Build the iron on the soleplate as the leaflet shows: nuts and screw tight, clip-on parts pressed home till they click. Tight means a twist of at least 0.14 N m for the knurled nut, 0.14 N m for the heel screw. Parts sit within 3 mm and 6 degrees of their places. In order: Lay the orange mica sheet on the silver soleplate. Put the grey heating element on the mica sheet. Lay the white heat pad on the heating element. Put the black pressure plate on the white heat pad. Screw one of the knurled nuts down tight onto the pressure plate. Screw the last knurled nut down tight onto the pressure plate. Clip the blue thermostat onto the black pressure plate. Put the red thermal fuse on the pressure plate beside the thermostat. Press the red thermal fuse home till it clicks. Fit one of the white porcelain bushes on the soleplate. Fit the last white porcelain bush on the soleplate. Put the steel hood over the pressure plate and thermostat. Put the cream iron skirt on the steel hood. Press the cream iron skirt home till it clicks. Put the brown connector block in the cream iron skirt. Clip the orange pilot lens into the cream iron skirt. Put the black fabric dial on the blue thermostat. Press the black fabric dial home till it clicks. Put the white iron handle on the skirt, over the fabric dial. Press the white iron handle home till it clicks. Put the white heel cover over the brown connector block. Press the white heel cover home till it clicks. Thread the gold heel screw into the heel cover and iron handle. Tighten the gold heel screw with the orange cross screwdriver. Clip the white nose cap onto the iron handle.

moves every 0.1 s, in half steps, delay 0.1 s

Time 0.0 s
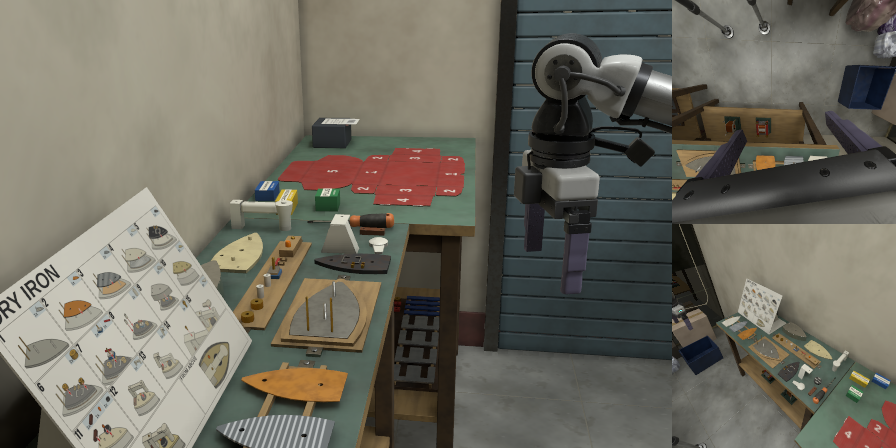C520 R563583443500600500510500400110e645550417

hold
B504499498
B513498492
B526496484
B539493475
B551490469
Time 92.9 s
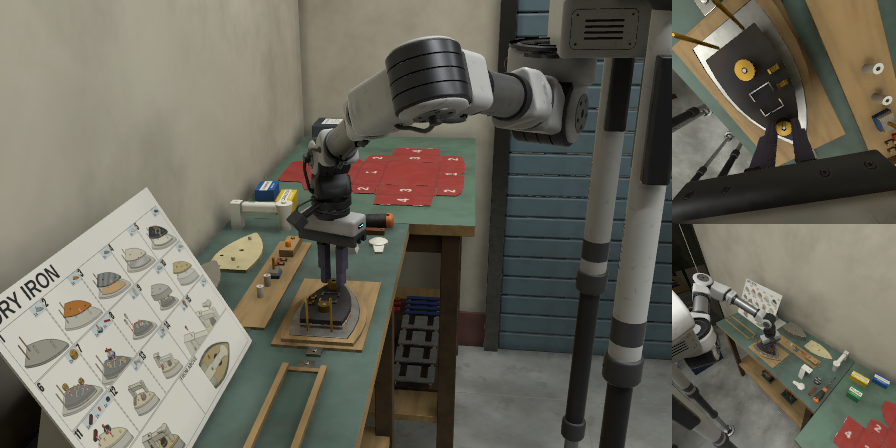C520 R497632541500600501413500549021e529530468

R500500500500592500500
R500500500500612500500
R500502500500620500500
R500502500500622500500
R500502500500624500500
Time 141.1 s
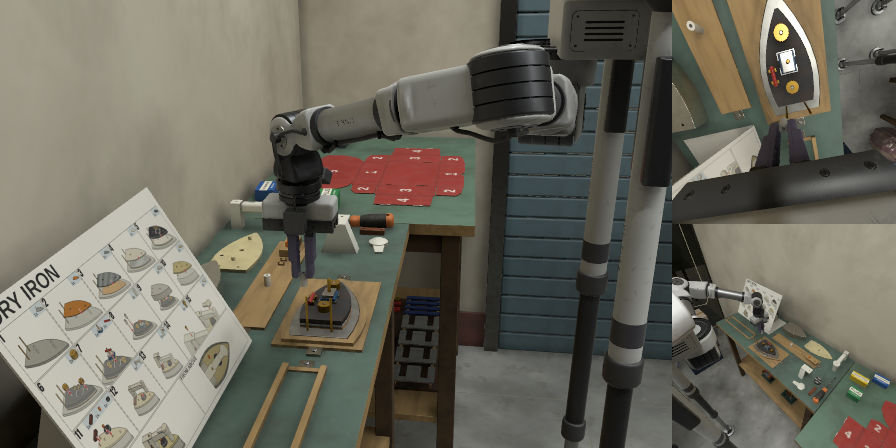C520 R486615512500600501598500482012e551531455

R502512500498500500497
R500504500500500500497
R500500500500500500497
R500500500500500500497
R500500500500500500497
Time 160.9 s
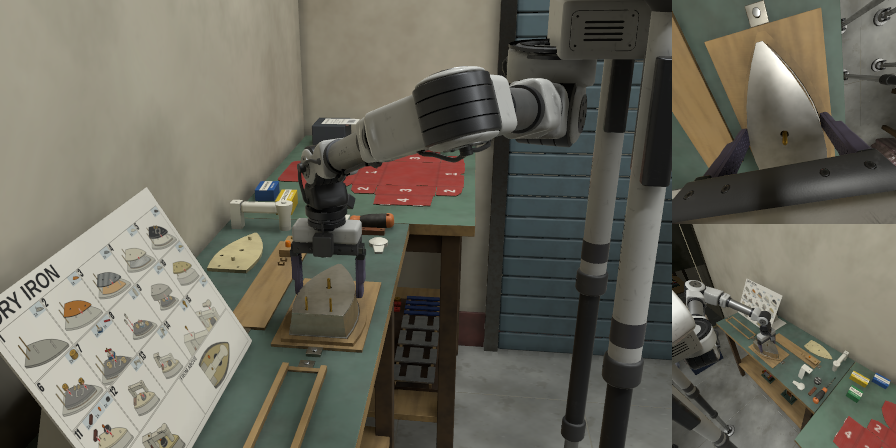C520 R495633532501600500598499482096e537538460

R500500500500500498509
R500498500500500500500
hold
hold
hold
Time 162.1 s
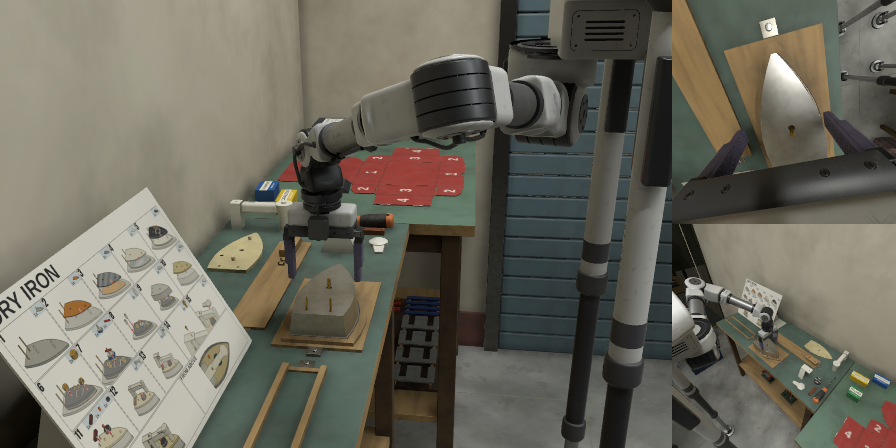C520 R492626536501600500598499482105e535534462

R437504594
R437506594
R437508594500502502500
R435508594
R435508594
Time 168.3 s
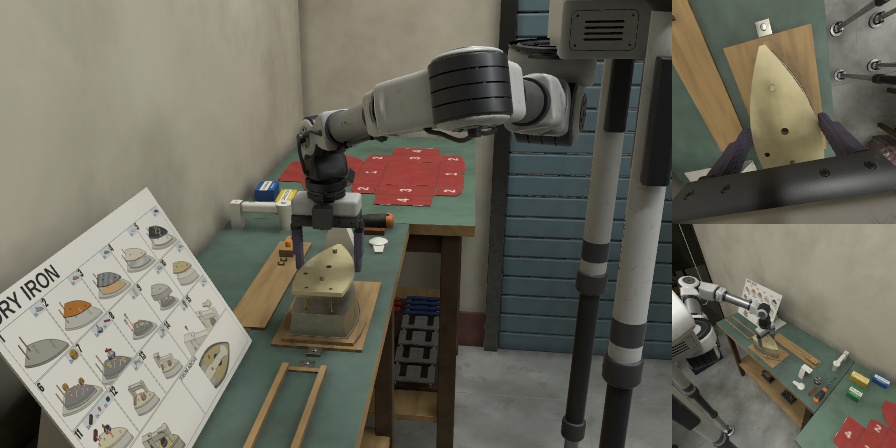C520 R496621532501600500598499482091e540532459

R500514500
R500512500
R500514500
R500520500
R500524500
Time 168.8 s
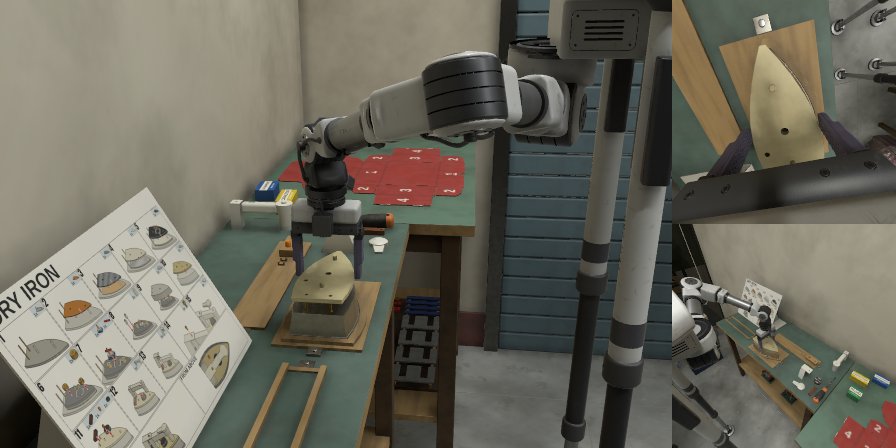C520 R495625532501600499598499482091e539533460

R500524500
R500514500
R500506500
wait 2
R500500498500500500510
R500500498500500500509
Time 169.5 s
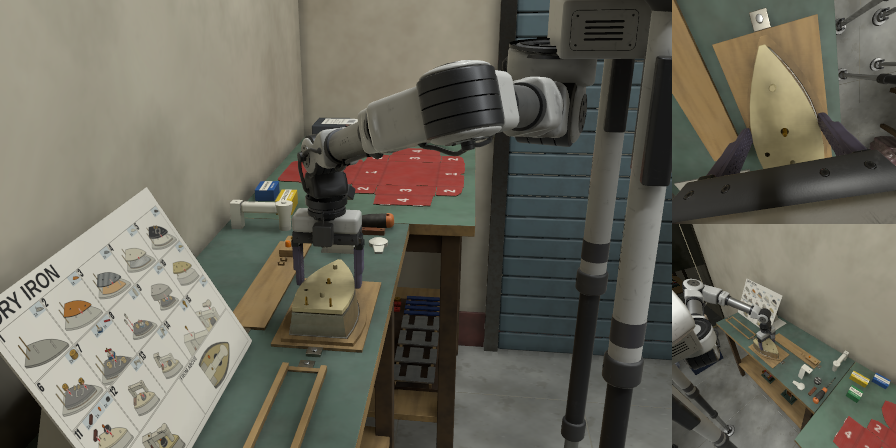C520 R496628532500600499598500482091e538536460

hold
hold
hold
hold
R500494500
R500480500
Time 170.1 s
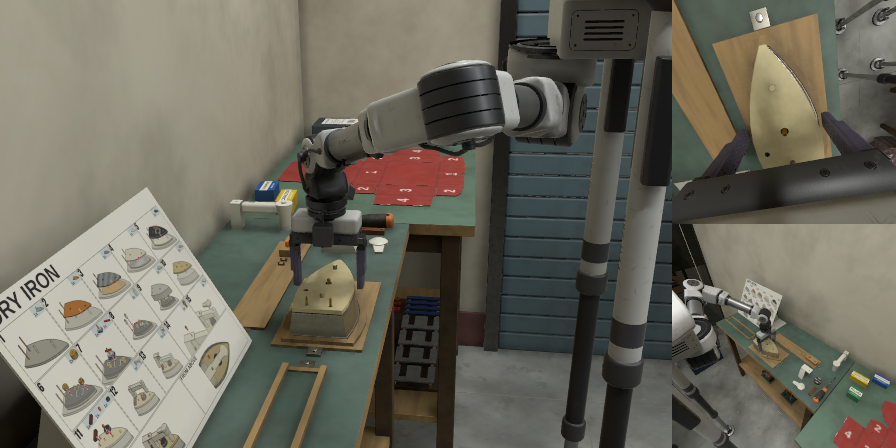C520 R495628532500600499598500482100e538536460

R502478500500500500468
R500486502
R500496502
hold
hold
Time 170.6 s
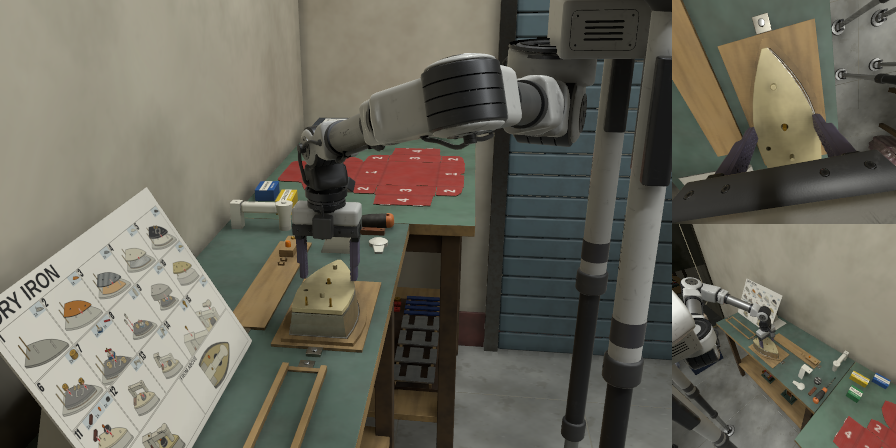C520 R496625532500600499598500482070e539534460

hold
R500506500
R500514500
R500518500
R500518500
R500518500
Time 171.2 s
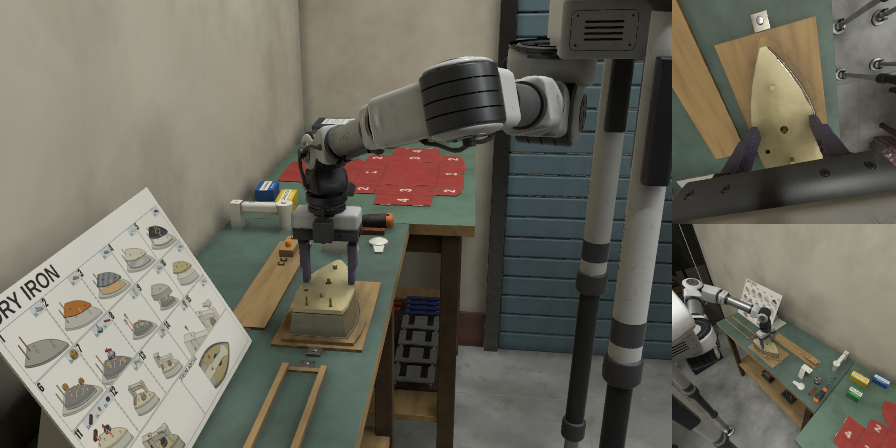C520 R496627532500600499598499482068e538535460

R500524500
R500530500
R500536498
R500538498
hold
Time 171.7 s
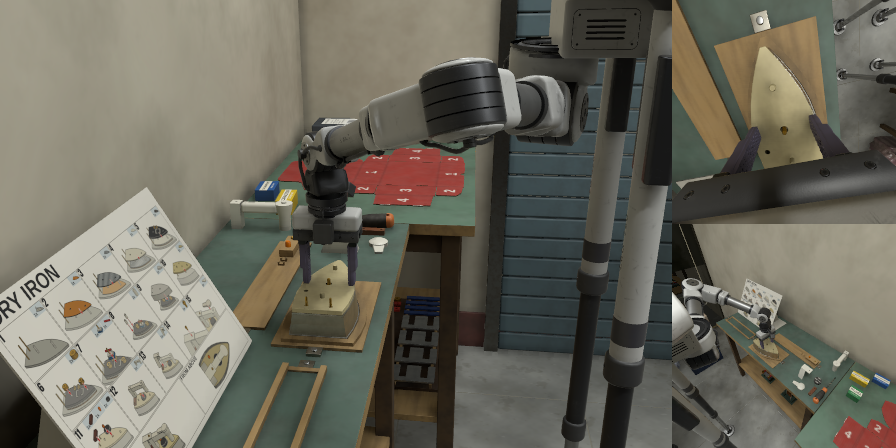C520 R496627532500600500598500482068e538535460

R500532498
R500522498
R500510498
R500500498
R500494500
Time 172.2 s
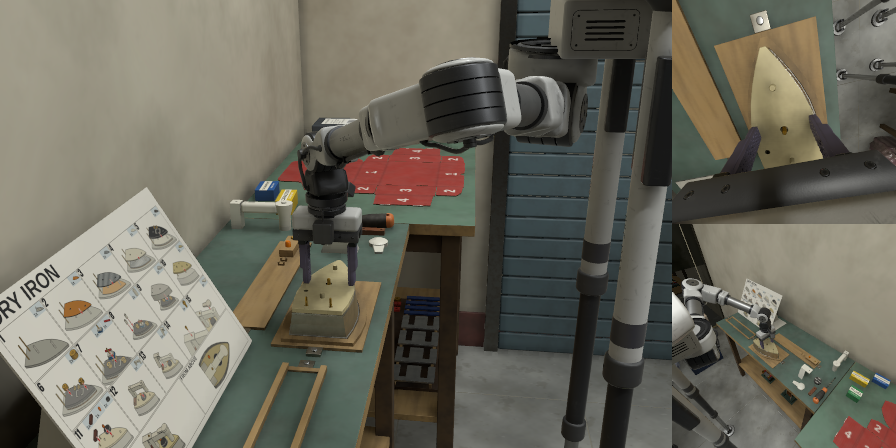C520 R496627532501600500598499482068e538535460

hold
R500496500
hold
hold
R502482512
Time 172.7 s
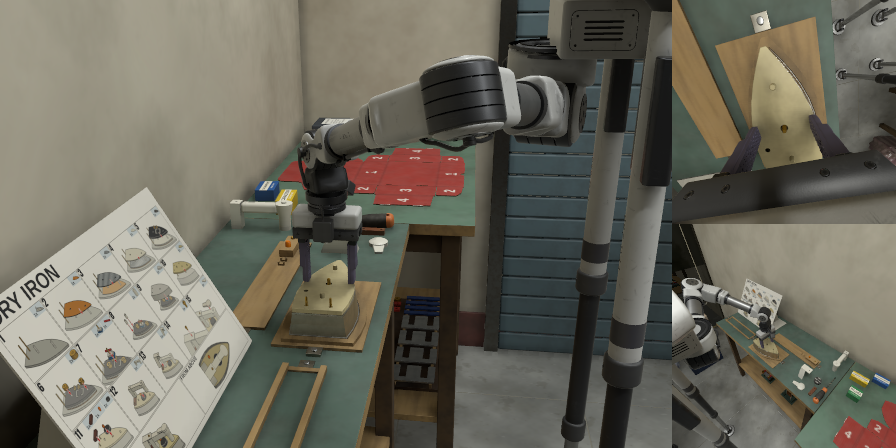C520 R496626532500600499598499482068e538534460

R507468531500500500503
R516472566
R523488596
R525500611
R526502615
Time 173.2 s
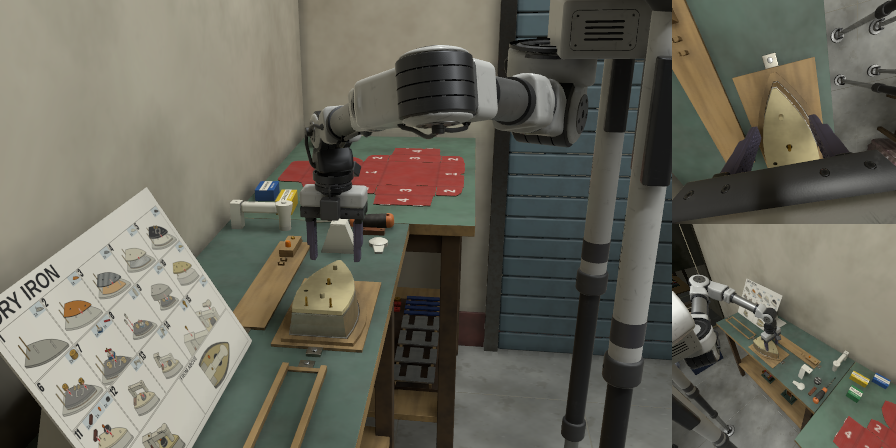C520 R499621546500600499598500482071e531532466

R528502617
R528502617502500500500
R528502617e427520594
R526502615
R526502615
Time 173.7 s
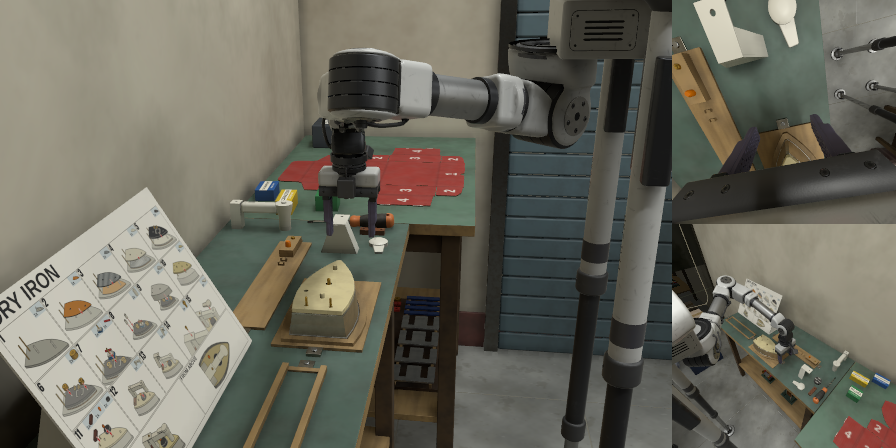C520 R506622576501600499598499482071e510535488

R528500615
R528502617
R528504615502502502500
R525510609
R524514601
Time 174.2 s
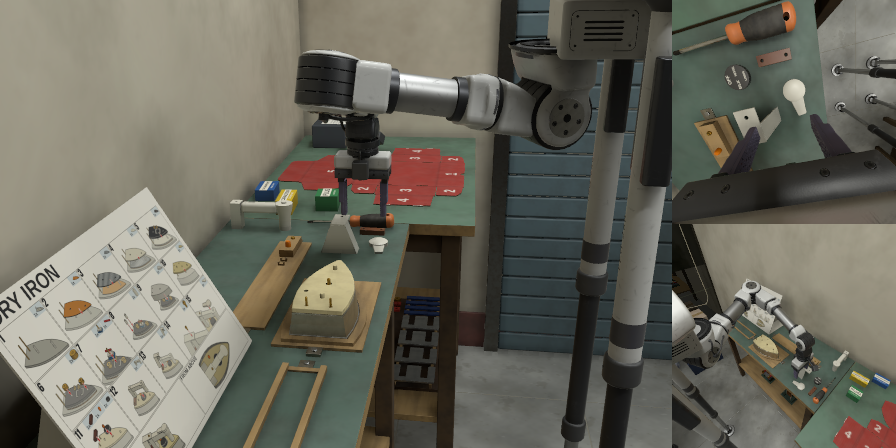C520 R513623605500600499598500482071e497538518

R521524586502500500500
R516532568
R510544547
R507548531
R505544515
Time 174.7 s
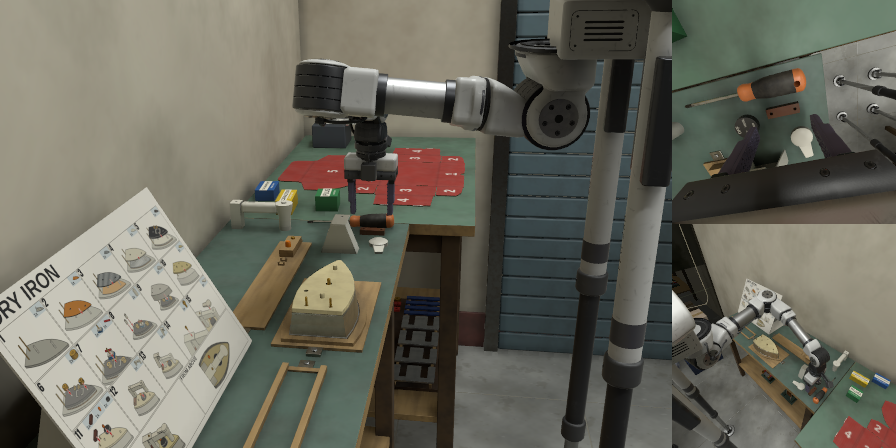C520 R517631624500600500598500482071e495545539

R501532506
R498516500
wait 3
R500500500
hold
hold
R500514500
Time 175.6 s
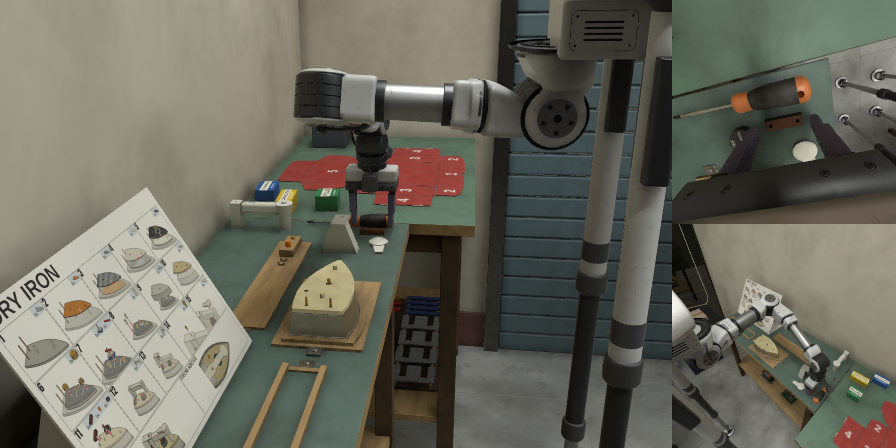C520 R517636625500600500598500482071e494549542

R500526498
R500530498
R500522498
hold
hold
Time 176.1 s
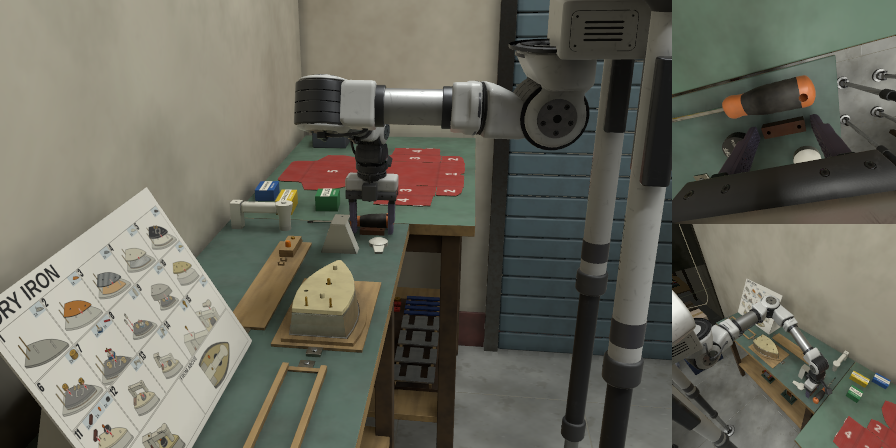C520 R517642624500600500598500482071e494551543

R500500500
R500500500500500500475
hold
hold
hold
hold
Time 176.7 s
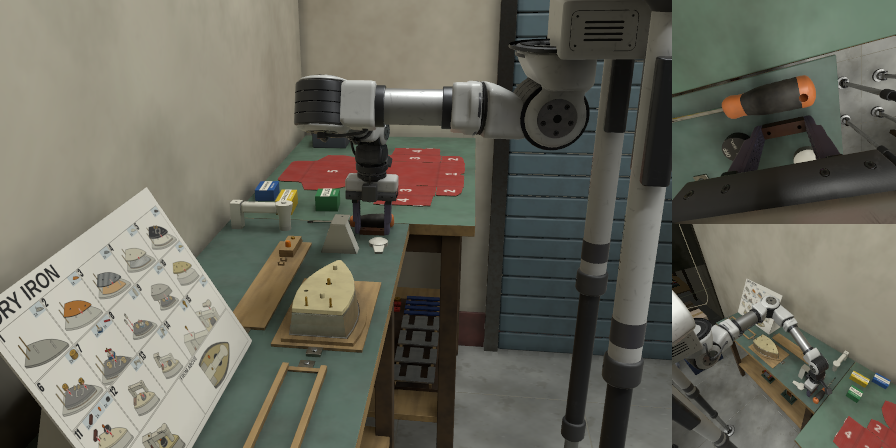C520 R517642624500600500598500482055e494552543

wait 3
R500476500
R499450496
R494424479
R491418457
R483428428
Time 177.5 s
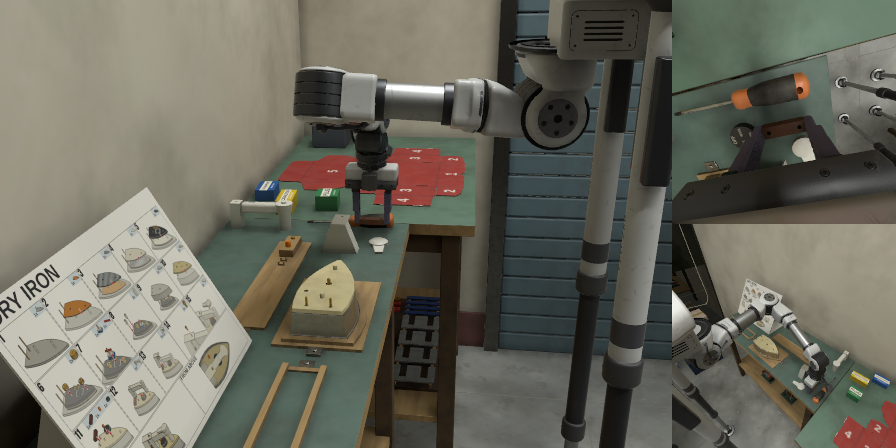C520 R517633623500600501598500482055e494546540

R480448406
R475468393
R475480389
R474488387e535486382
R474494387e542492381
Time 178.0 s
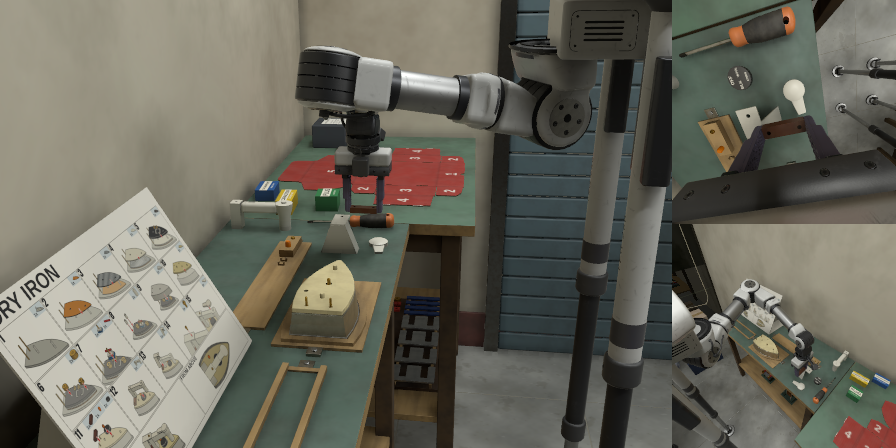C520 R512620600500600501598500482055e498536513

R474496387
R474496385
R474494385
R474496387
R474496387
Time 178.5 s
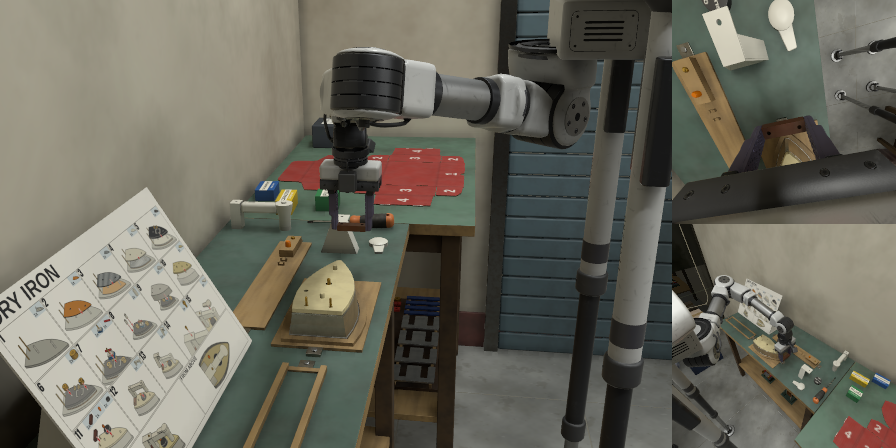C520 R505619571500600501598500482055e513534484

R474496387
R474494385498498498500
R474494385
R474494387498500500500
R476496386
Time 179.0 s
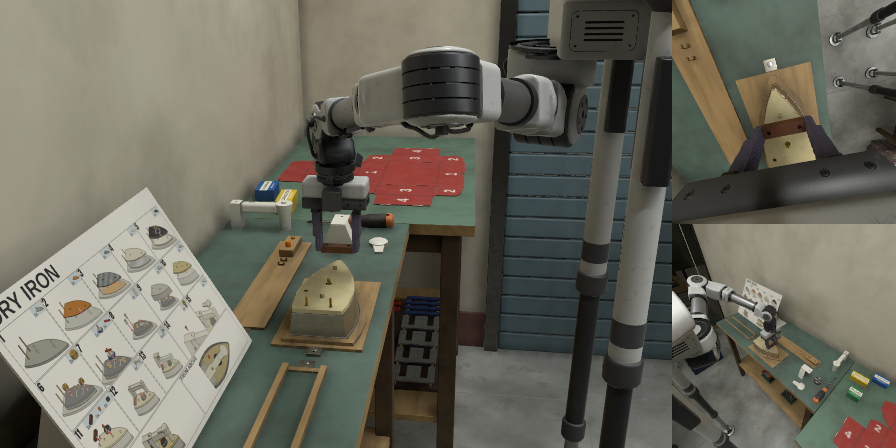C520 R499617541501600501598499482055e535532463

R477496390
R476498397
R481506414
R486514433
R491520461
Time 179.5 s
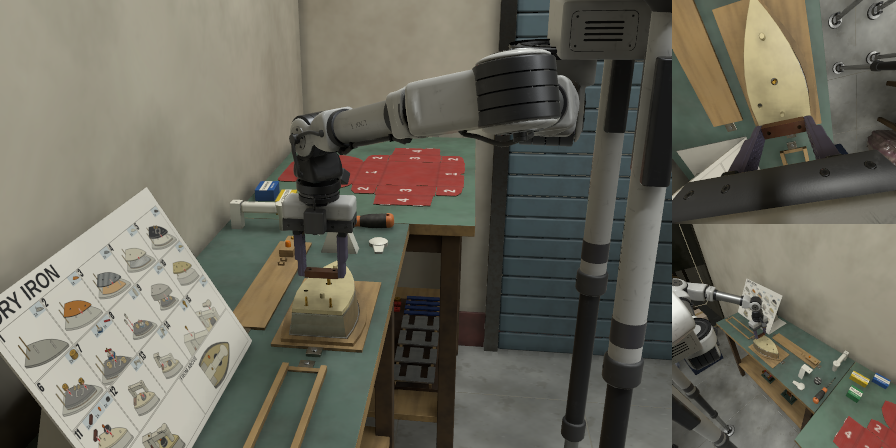C520 R493617515501600501598500482055e553532453

R495522485
R500516498
hold
hold
hold
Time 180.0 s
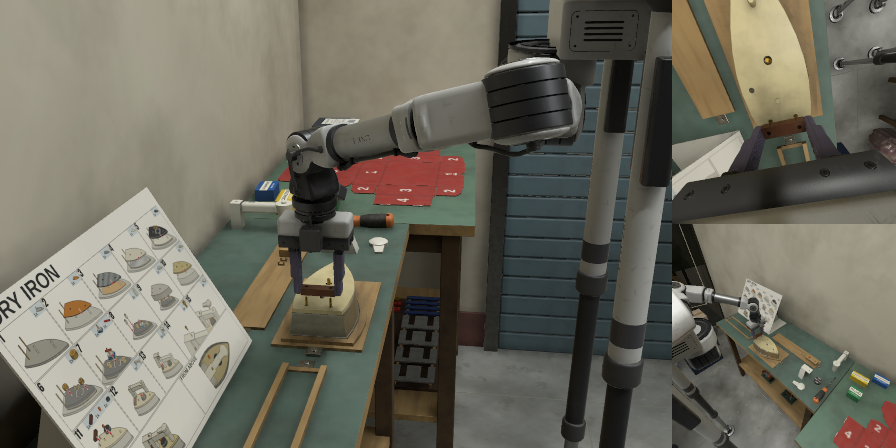C520 R492621510500600500598500482055e555534452

hold
R498506502
R498512502
R498514502
R500514500
R500518500
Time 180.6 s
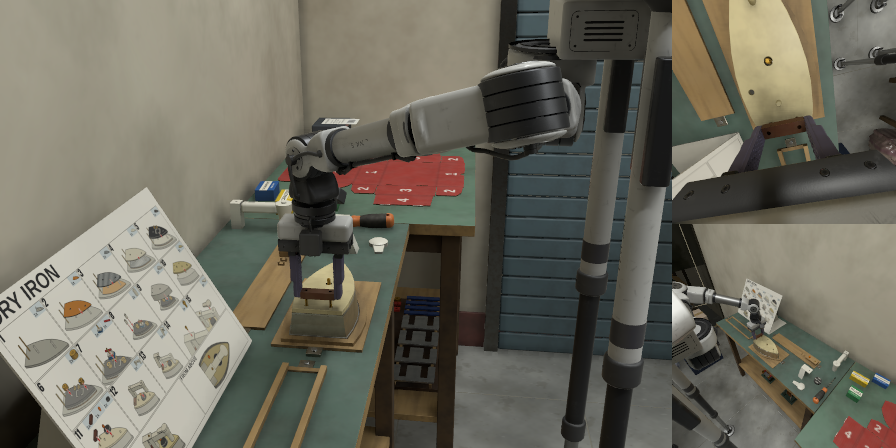C520 R492623510500600500598500482055e554535452

R500522500
R500516500
R500506500
hold
hold
R500500500500498500510
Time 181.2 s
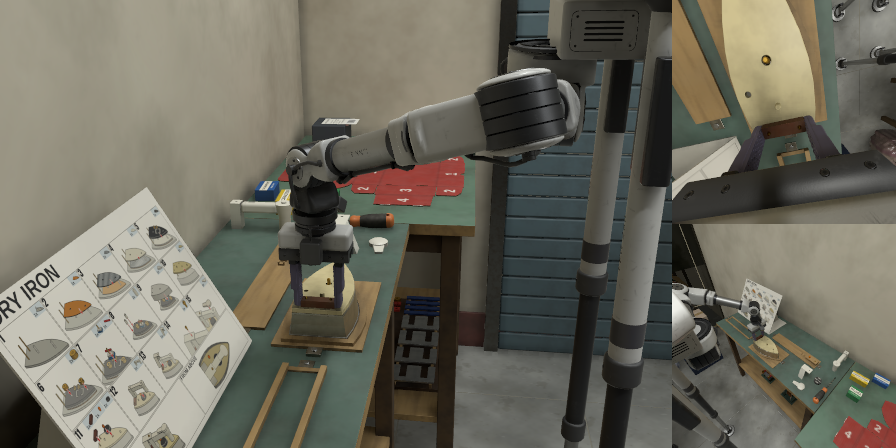C520 R492627510500600500598500482055e553537452

hold
hold
hold
hold
hold
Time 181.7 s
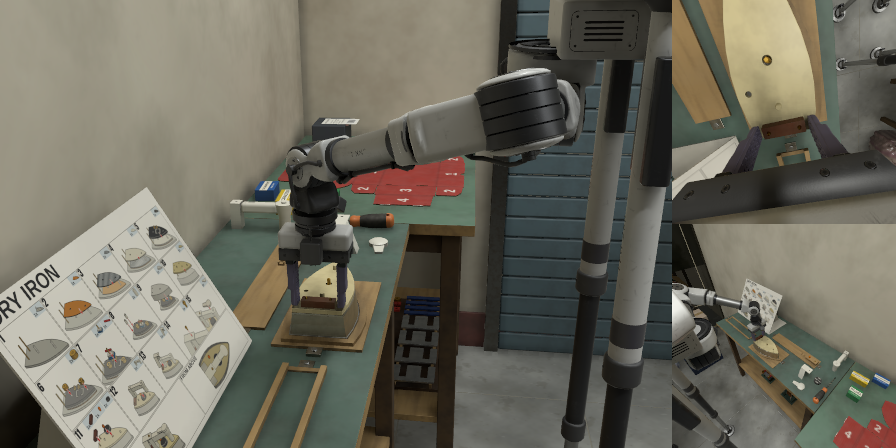C520 R492627510500600500599500483065e553537452

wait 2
R498476502
R498454511
R489458544
R482480584500500498460
R476498608
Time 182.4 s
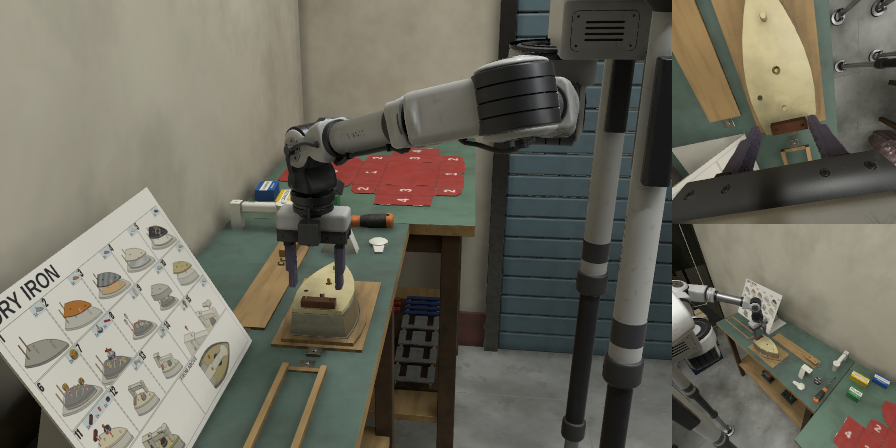C520 R490620516500600500599500483065e552534453

R475506614500500500500
R475508614
R475510614
R475510614
R473510614
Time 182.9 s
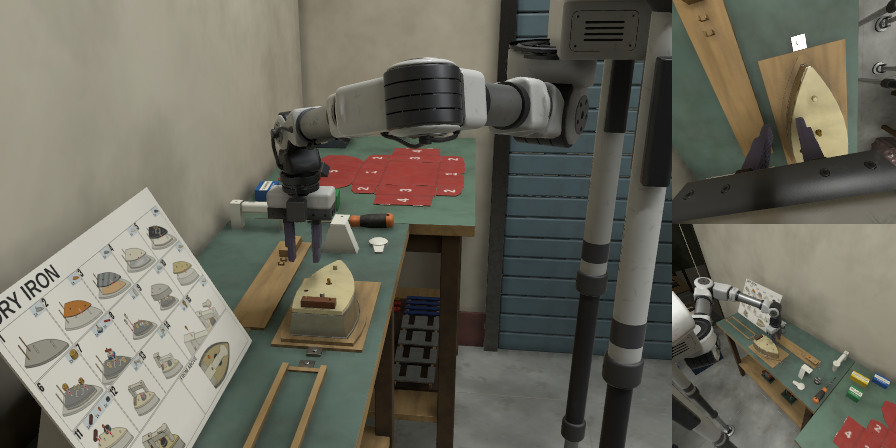C520 R484621545501600500599499483026e527535467

R473510614e421524583
R475510614
R475510614
R475508614
R476510610
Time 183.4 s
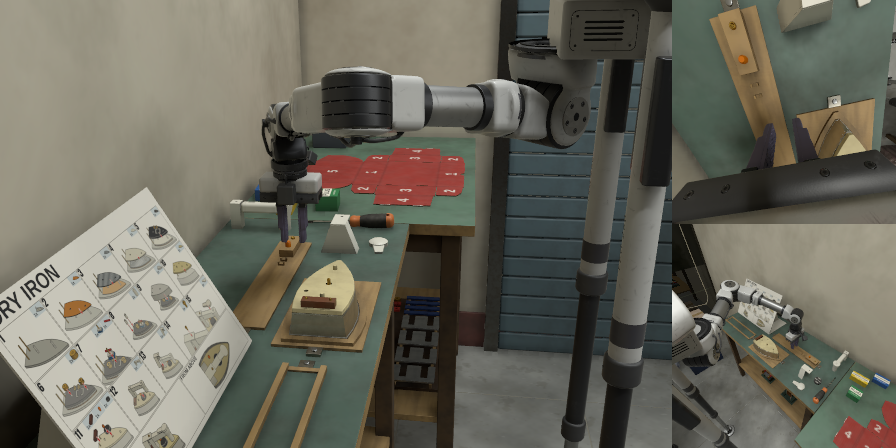C520 R477624574501600499599499483025e507541490

R479510601
R482516584
R487524563
R492526536
R496524515
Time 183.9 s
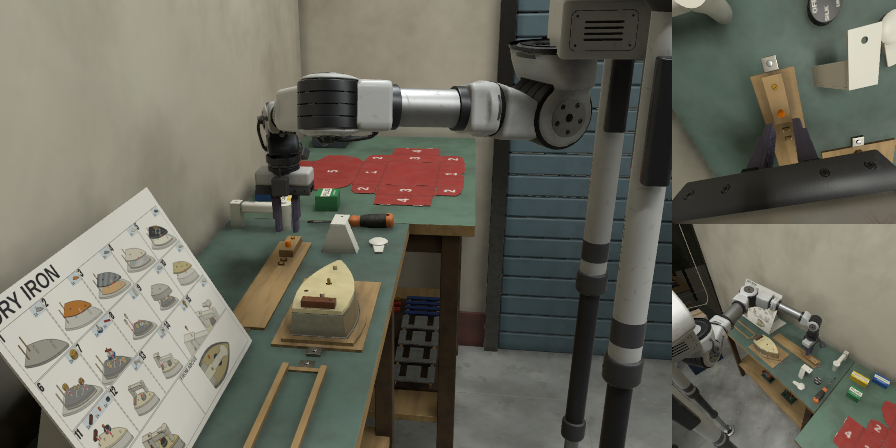C520 R473628596501600499599499483025e498546511

R498514502
R500506500
hold
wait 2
R500514500
R500528500
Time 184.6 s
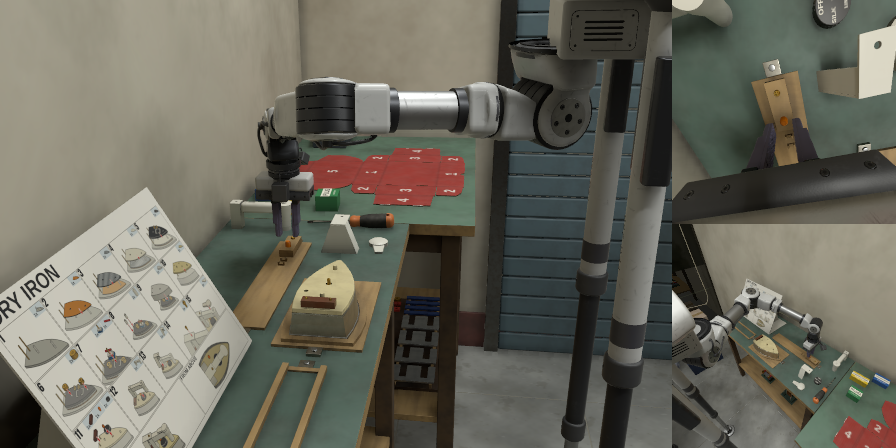C520 R472631597501600500599499483025e497548513

R500530498
R500522498
hold
R500504500
hold
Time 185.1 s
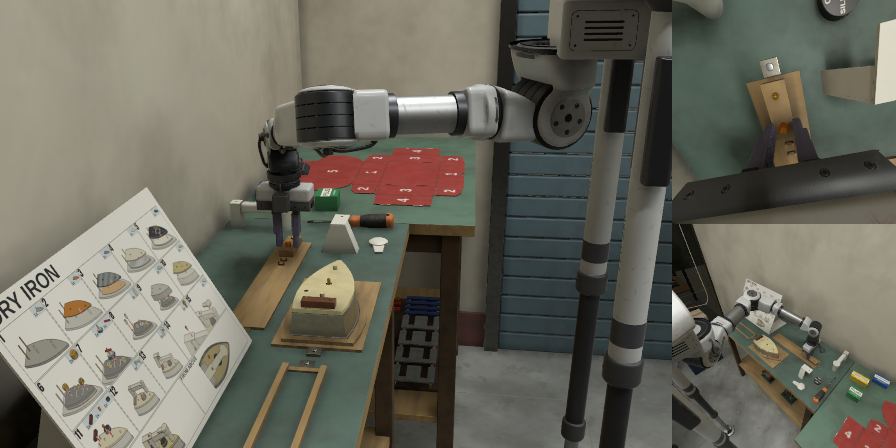C520 R472637596501600500599499483025e497551514

R500500500500500500475
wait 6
R500502500
hold
hold
R499480496
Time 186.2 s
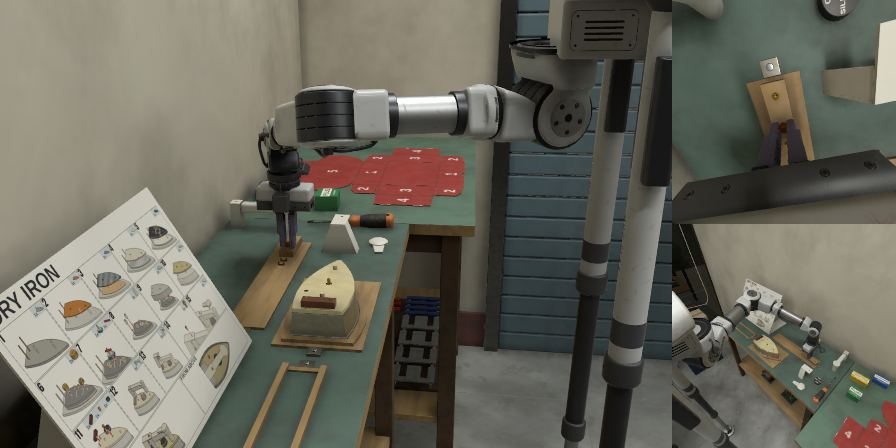C520 R473637596501600500599499483010e497551514

R502458487
R509452456
R517462422
R519474397
R520480391
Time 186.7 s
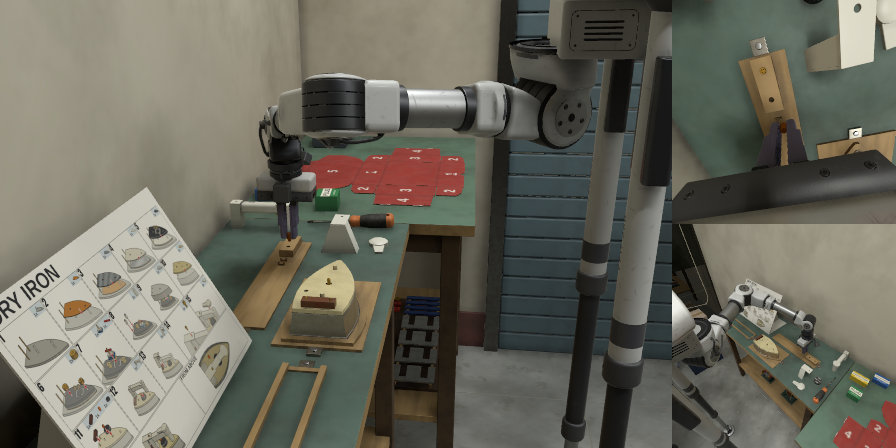C520 R475628585500600500599500483010e500545505

R520484391
R520484391
R520482391
R520482391
R519484389
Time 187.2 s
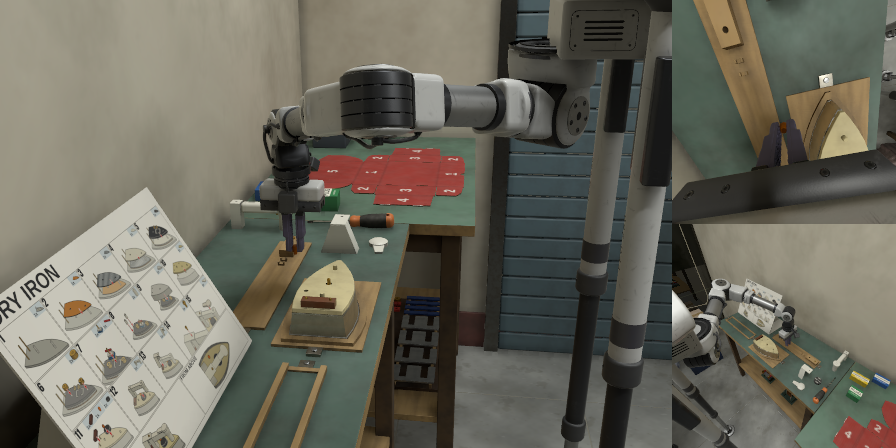C520 R480623557500600500599500483010e514539481

R520484391
R518484395500502498500
R518486402e577494442
R514496418
R514510439
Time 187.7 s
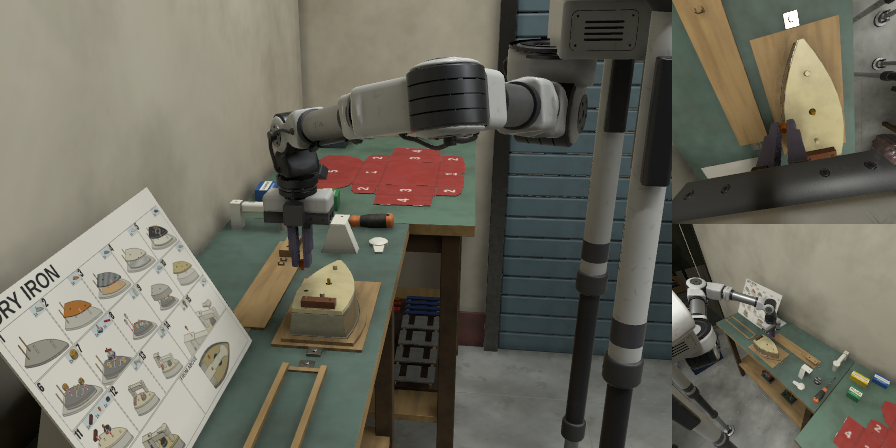C520 R484619531501600501598499482010e534535462

R508520464
R502522486
R498514498
hold
R500500500
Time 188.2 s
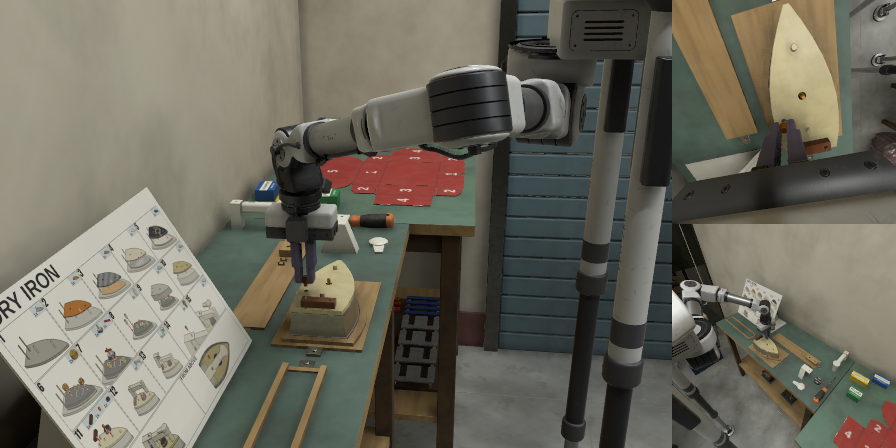C520 R486623525501600500598499482010e540537458

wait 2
R500506500
R500512500
R500514500
R500512498
R500512500
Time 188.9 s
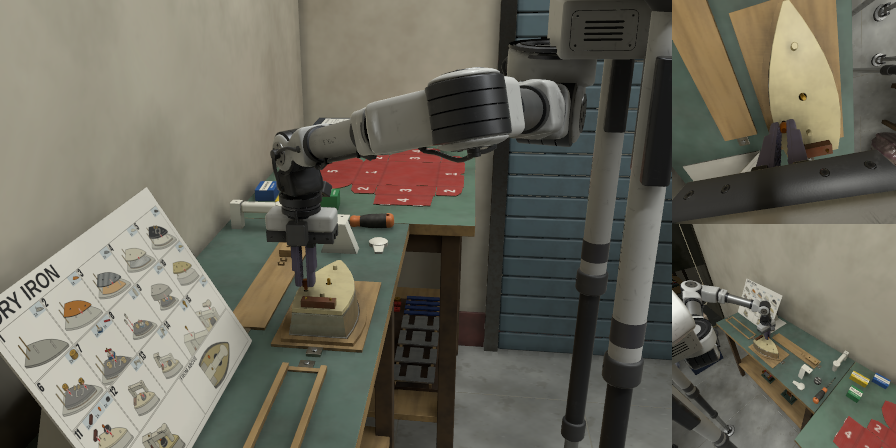C520 R486625524501600500598499482010e540537458

R500514500
R500516500
R500516500
R500516500
R500514500500500500500
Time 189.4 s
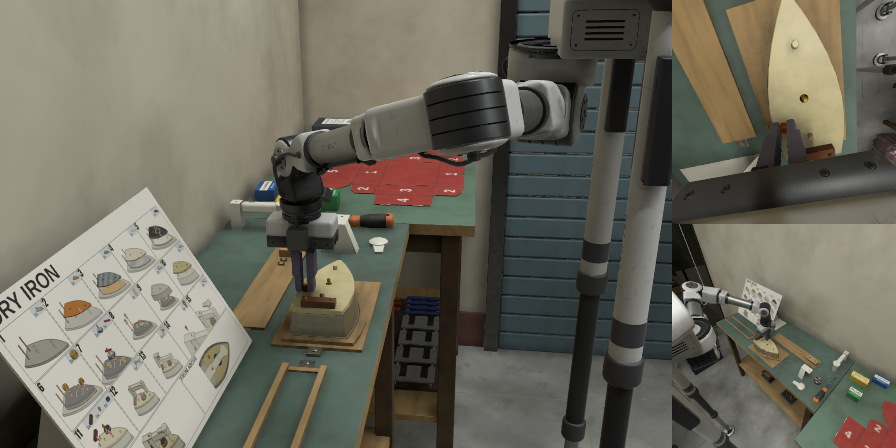C520 R486627524501600500598499482010e539539458

R500508500
R500500500
hold
hold
R500500500500500500510
hold
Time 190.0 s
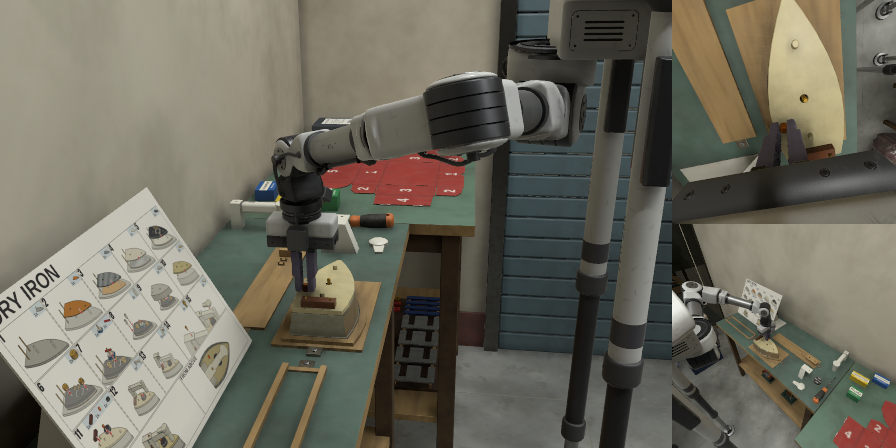C520 R486627524501600500598499482010e539539458

R500498500
hold
hold
hold
R501478504
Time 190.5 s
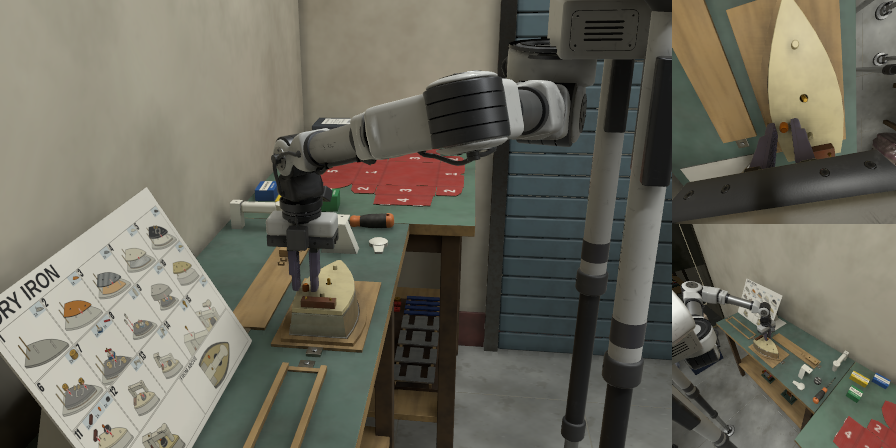C520 R486627524501600500598499482020e539538458

R502458514
R507458550
R511476587500500500537
R513492611
R516500615
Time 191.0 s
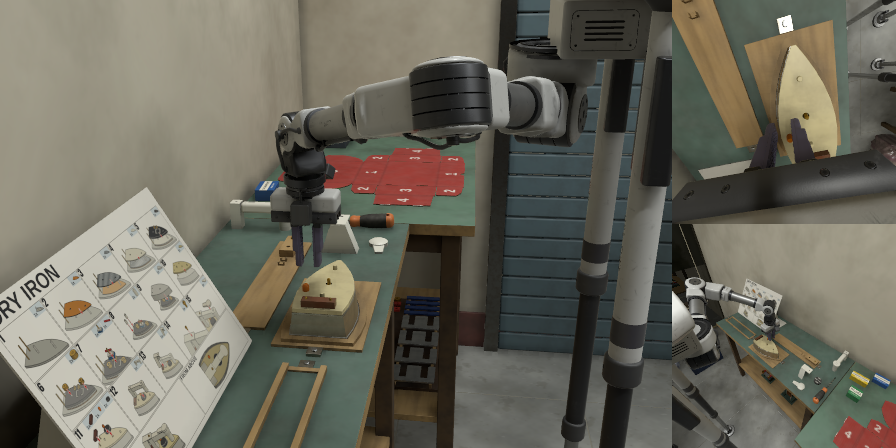C520 R487619537501600500598499482023e535534462

R518500617
R516500617
R516502617
R516502617
R516502617
